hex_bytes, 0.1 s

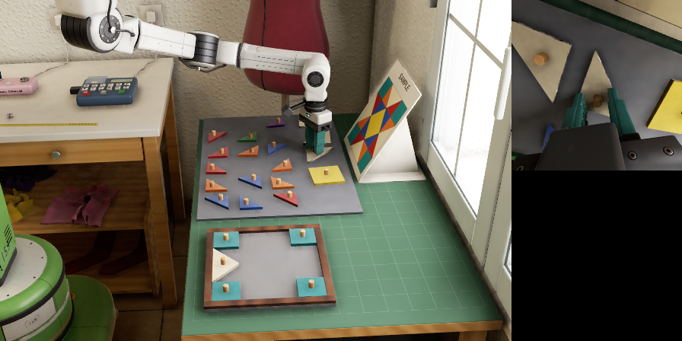R 148 884 1632, 0 100 0, 52 0 -85, 30. Base. Camera 1652, -1 51 86, 100 3 0

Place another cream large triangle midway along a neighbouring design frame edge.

800800800800800800FEA800800800
